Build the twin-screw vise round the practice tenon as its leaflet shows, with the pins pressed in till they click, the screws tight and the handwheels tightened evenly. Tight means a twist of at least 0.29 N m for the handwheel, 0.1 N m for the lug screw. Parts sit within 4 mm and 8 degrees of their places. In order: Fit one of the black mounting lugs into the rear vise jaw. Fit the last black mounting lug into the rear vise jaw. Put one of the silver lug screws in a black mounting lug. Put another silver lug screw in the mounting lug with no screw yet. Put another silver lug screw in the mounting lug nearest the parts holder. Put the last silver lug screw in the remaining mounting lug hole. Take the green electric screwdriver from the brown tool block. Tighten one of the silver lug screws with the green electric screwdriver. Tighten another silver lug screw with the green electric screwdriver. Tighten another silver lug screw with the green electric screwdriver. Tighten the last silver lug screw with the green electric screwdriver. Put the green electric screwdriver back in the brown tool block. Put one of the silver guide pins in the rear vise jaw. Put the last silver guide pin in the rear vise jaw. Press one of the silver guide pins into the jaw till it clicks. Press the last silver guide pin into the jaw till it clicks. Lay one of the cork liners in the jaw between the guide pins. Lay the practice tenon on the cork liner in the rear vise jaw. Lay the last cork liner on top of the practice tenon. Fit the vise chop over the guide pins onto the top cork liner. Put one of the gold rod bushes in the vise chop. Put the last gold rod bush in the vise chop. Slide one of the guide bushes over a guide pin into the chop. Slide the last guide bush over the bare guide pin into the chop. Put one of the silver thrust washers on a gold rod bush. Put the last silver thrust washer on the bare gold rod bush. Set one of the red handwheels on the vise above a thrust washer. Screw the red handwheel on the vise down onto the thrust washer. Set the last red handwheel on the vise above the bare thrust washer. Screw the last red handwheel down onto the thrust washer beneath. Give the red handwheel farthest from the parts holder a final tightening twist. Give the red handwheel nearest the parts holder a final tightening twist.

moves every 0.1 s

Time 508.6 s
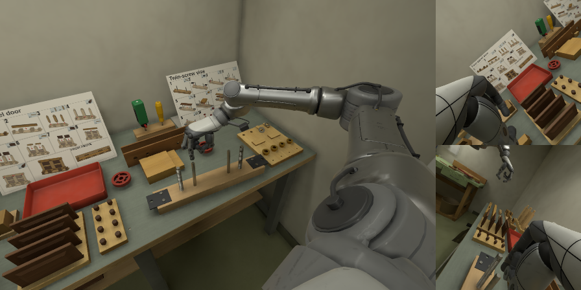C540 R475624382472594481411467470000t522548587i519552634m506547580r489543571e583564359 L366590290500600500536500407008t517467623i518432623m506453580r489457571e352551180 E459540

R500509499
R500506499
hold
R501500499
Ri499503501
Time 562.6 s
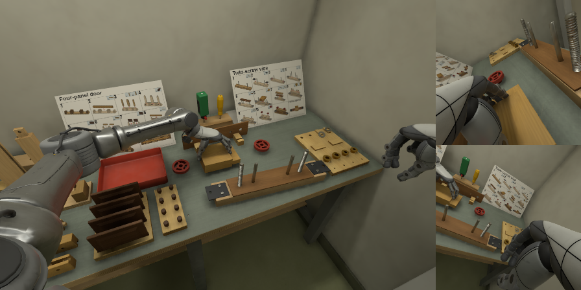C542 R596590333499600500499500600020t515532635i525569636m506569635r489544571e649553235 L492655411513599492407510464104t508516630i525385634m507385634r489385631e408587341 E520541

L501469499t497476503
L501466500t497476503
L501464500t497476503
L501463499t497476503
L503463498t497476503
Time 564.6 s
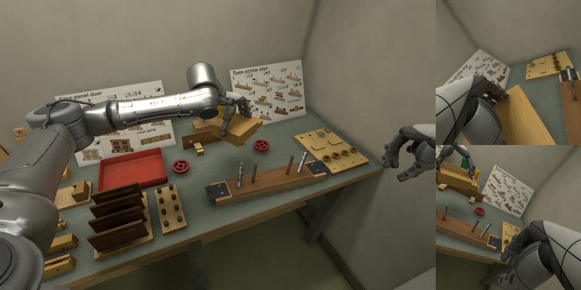C542 R596590333499600500499500600020t515532635i525569636m506569635r489544571e649553235 L512609403514599499437508423104t508517629i525386634m507386634r489386631e409572347 E520541

L515497490501488500500t496476504
L515498490500489501500t496476504i498527505
L515498490500489501500t496476503
L515498491500488500500t496476503i498526504m500507500
L514498490501488500500t496476503
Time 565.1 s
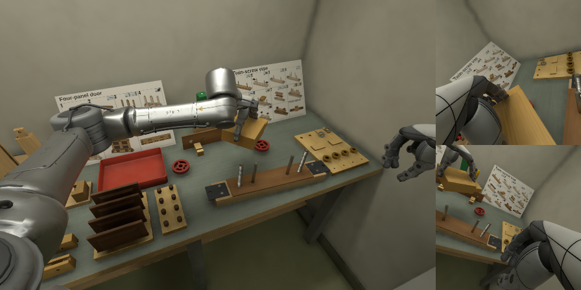C542 R596590333499600500499500600020t515532635i525569636m506569635r489544571e649553235 L520609398513599502455508411104t508517629i525386634m507386635r489386631e418576349 E520541

L514498490501488501500t496476503m500507501
L514498490500489501500t496476503
L515498491500488500500t496476503i499527504
L515497491501488500500t496476503
L514498490501488501500t496477503
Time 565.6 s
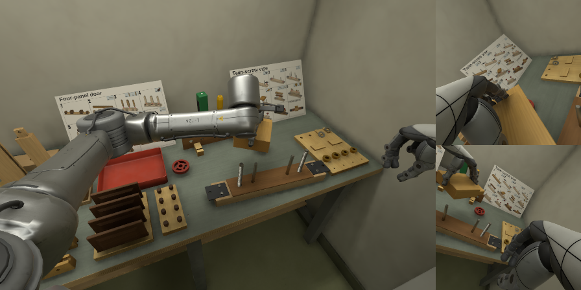C542 R596590333499600500499500600020t515532635i525569636m506569635r489544571e649553235 L528609394512599505477508403104t508517629i526386634m507386635r489386631e429579350 E520541

L514498490500489501500t496477503i498527504e527500503
L514498490500489500500t496476503e528500502
L514497491500488500500t496476503e529501501
L514498491500488501500t496476503e530502500
L515498491500488501500t496476503e531500500
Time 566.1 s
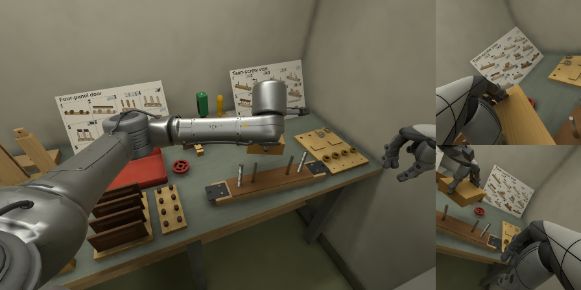C542 R596590333499600500499500600020t515532635i525569636m506569635r489544571e649553235 L536609390510599507498507400104t508517629i526386634m507386635r489386631e443581351 E520541

L514498491501488501500t496477503i498528504
L514498490501488500500t496477503
L514497491500488500500t496476503
L513498491500489500500t496476503m500506500
L511500492500489501500t496476503
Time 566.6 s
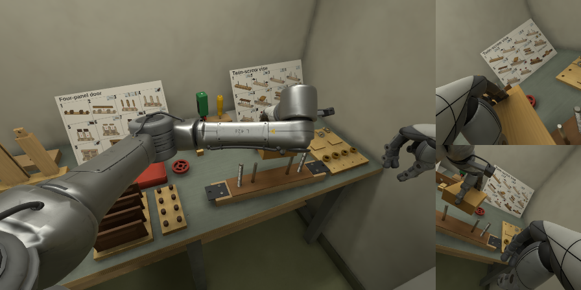C542 R596590333499600500499500600020t515532635i525569636m506569635r489544571e648553235 L543609386508599509517508402104t508517629i525386634m507386635r489386631e457582350 E520541

L508502493500490501500t496477503r501509502
L506508495500494500500t495477503
L504514496501498500500t495477503
L500518498t495476503r500509502
L499516498t496476503
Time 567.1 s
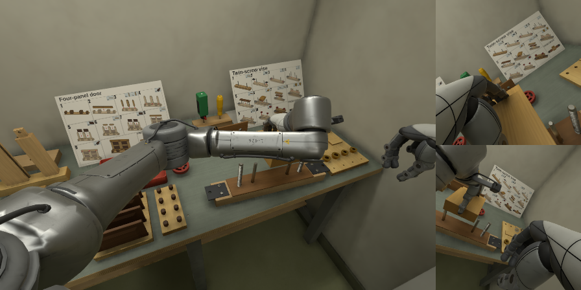C542 R596590333499600500499500600020t515532635i525569636m506569635r489544571e648553236 L547614384507599510528508404104t508517629i526387634m507386634r490386631e463585347 E520541

L498514498t496477503
L498511498t496477503e499503499
L498508499t496477503
L498505499t496477503
L498502499t495477503i498529504
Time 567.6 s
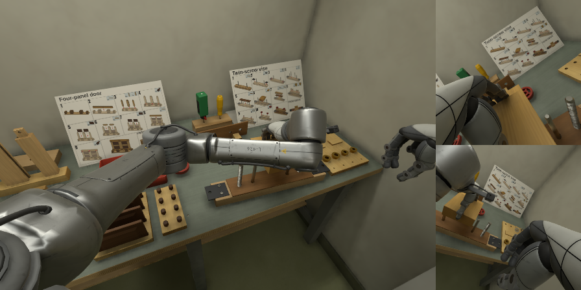C542 R596590333499600500499500600020t515532635i525569636m506569635r489544571e648553236 L547622384507599511528508404104t508517629i526387634m507386634r489386631e463588346 E520541

Lt495477503
Lt495477503
Lt495477503
Lt495477503
Lt495477503
Lt495477503
L498497499t495477503
Lt495477503
Lt495477503m499505500
Lt495477503
Lt495477503
L498498499501500500500t495477503
L498499499503500499500t495477503
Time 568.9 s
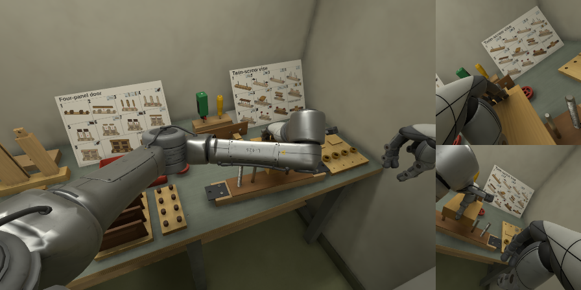C542 R596590333499600500499500600020t515532635i525569636m506569635r489544571e648553236 L547622384507599511528509404104t508517629i526387634m507386634r489386631e462588346 E520541

L497505500504501499500t495477503
L498515500t495477503i498530504
L498522500501500500500t495477503
L499524499t495477503
L499524499t495477503e500510495
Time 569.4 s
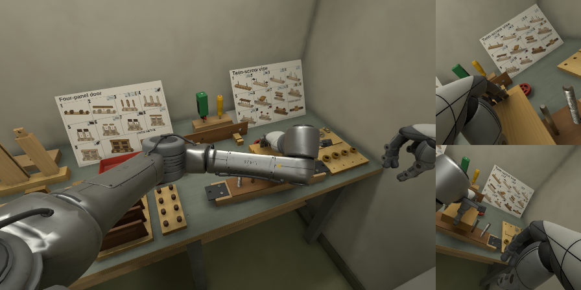C542 R596590333499600500499500600020t515532635i525569636m506569635r489544571e648553236 L547632384507599514528512405104t508517629i526387634m507386634r489386631e461593344 E520541

L498523499t495477503e500508496
L498522499t495477503e500508496
L498521499t495477503e501509495
L499517499t495477503e502508495
L499513498t495477503e502506496
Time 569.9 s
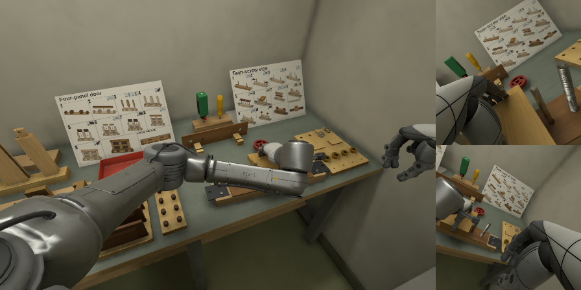C542 R596590333499600500499500600020t515532635i525569636m506569635r489544571e648553236 L546644384507599514528512405104t508517629i526387634m507386634r489386631e461598342 E520541

L499509498t495477503e501504497
L498505499t495477503r501510502e501503498
L498504500t495477503e501502499
L499504499t495477503e502502499
L499502499t495477503e502501499
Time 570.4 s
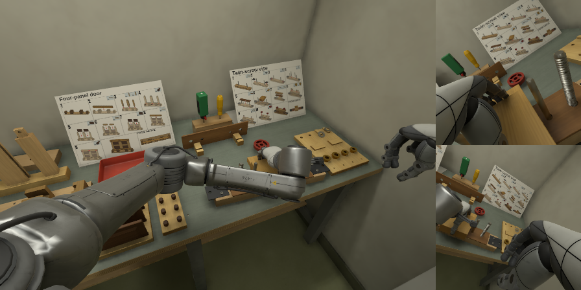C541 R596590333499600500499500600020t515532635i525569636m506569635r489544571e648553236 L546648385507599515528512405104t508517629i526387634m507385634r490386631e461599341 E520541

Lt495477503e502500499
Lt495477503
Lt495477503
Lt495477503m500505500r500510502
L499498500500500500500t495477503
Lt495477503m500505501
Lt495477503
Lt495477503
L499498499500500500500t495478503
Lt495478503
Lt495478503
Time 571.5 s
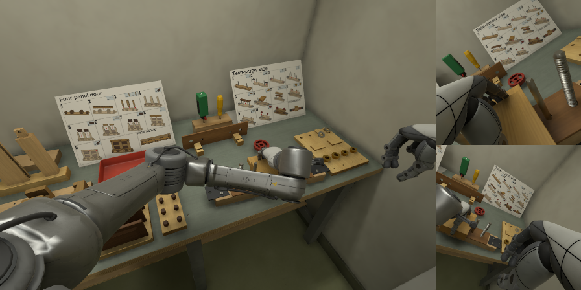C541 R596590333499600500499500600020t515532635i525569636m506569635r489544571e648553236 L547648385507599515528513405104t508517629i526386634m507385634r489386631e461600341 E520541

Lt495478503
Lt495478503
Lt495478503
Lt495478503
Lt495478503
L499499499t496482503i498524504m500504500r500508502
Lt498493501i499509502m500502500r500503501
Lt500501500i500499500m500499500r500499500
hold
Lt500501499i500500499m500499499r500500499
Lt500500499i500500499m500499499r500499499
Lt500502498i500498498m500497498r500497498
Lt499505497i500493495m500493496r500493496
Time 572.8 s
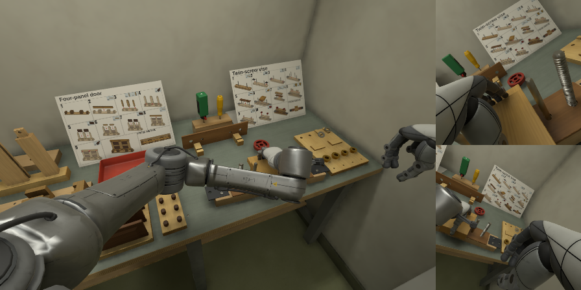C541 R596590333499600500499500600020t515532635i525569636m506569635r489544571e648553236 L547648385507599515528513405104t508520628i526384633m507383633r489384630e461600341 E520541

Lt500504498i499493495r500492495
Lt500501499i499495497
Lt500499500
hold
hold
L498494499
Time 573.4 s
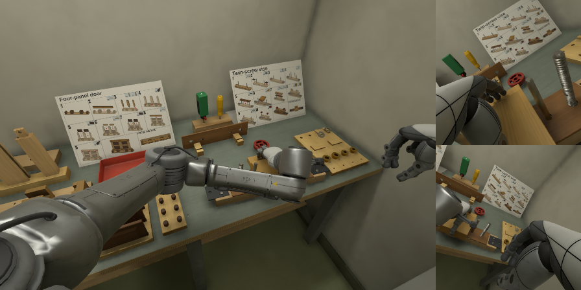C541 R596590333499600500499500600020t515532635i525569636m506569635r489544571e648553236 L547648385507599515528513405104t508520627i525377628m507377629r489375625e461600341 E520541

L498488499499500499500
L499481499
L499476500
L499475499
L498478499
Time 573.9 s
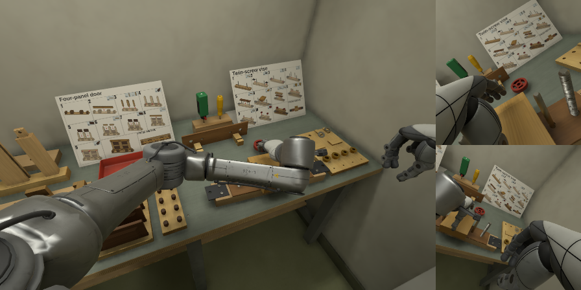C541 R596590333499600500499500600020t515532635i525569636m506569635r489544571e648553236 L546639385508599514528512405104t508520627i525377628m507377629r489375625e461597343 E520541

L499481499e502490505
L499485500e502491504
Le502494502
L498497499
hold
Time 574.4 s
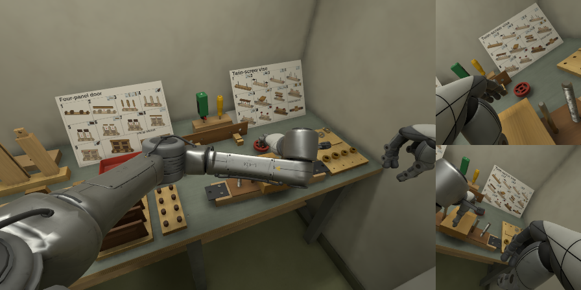C541 R596590333499600500499500600020t515532635i525569636m506569635r489544571e648553236 L546633384508599514528512405104t508520627i525377628m507377629r489375625e461594344 E520541

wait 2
Lt500499501i500501501r499502500
Lt500496503i500504504m500503502r498521503
Lt501492505i501511506m500507504r498562490
Lt501490506i501510506m500509506r500576460
Lm500508504r502553448
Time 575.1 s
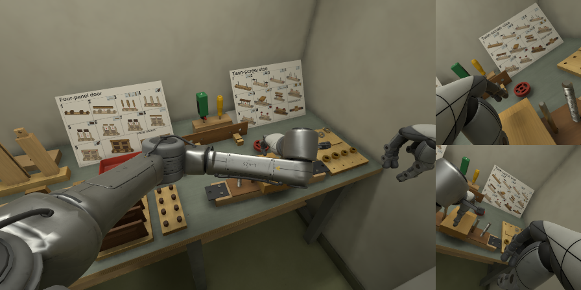C541 R596590333499600500499500600020t515532635i525569636m506569635r489544571e648553236 L546633384508599514528512405104t508514631i526386634m507383633r487437615e461594344 E520541

Lt500496502r502521462
Lm500502501
Lr501501493
L499498499t500499500i500504500m500503500
L499490499t501495501i500507501m500506500
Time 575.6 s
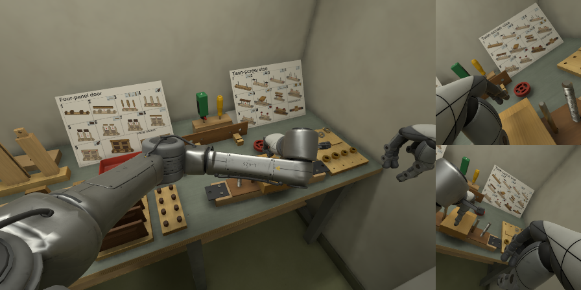C541 R596590333499600500499500600020t515532635i525569636m506569635r489544571e648553236 L546633384508599514528512405104t509510633i526389635m507388635r490457573e461594344 E520541

L498481499t501492501i500509501m500509500
L495470501t502490500i500510500m500510500
L490464502t502490500i500511500m500511500
L477465505499498502500t502491500i500510500m500511500e487483510
L462473508497496503500t502490500i500509500m500511500e477485510
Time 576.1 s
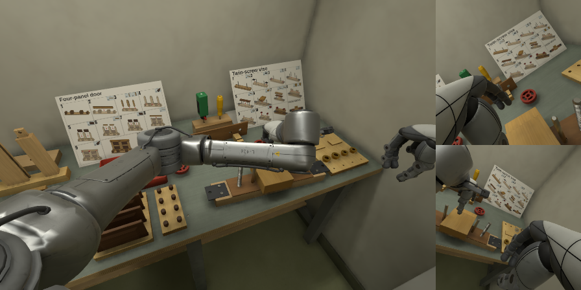C541 R596590333499600500499500600020t515532635i525569636m506569635r489544571e648553236 L542619385507599514529511405076t511496634i526405636m507403635r490457572e458588347 E520541

L452483511496496504500t502490500i500510500m500511500e469491508
L447492513496496504500t502489500i500510500m500511500e464495505
L445497513496495504500t502490500i500511500m500511500e461489506
L445498513496495504500t502490500i500511500m500511500e457474508
L446498513496495505500t502491500i500506499m500511500e456461509
